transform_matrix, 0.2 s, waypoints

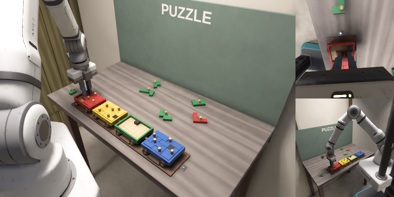R 317 424 59, 0 -1 -100, 97 25 0, 16. Base. Camera 115 -399 589, 43 69 -58, 84 -55 -3
matrix: -0.247 0.969 -0.001 0.317 0.969 0.247 -0.007 0.424 -0.007 -0.003 -1.000 0.059; gripper: 0.016
base: 0.000 0.000 0.000

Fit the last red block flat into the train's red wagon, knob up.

matrix: -0.247 0.969 0.000 0.318 0.969 0.247 -0.007 0.424 -0.006 -0.002 -1.000 0.071
